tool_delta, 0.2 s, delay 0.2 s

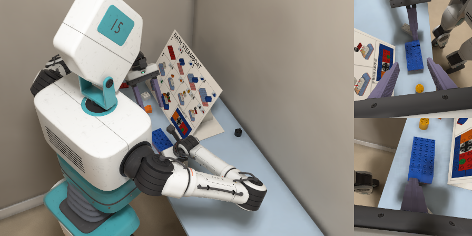R -7 1403 1072, -30 82 48, 85 0 52, 0. L -70 1278 1211, 29 83 -48, -86 0 -52, 69. Base. Camera 1433, 2 74 67, 100 -2 0

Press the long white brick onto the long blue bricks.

R504500506 L500500500
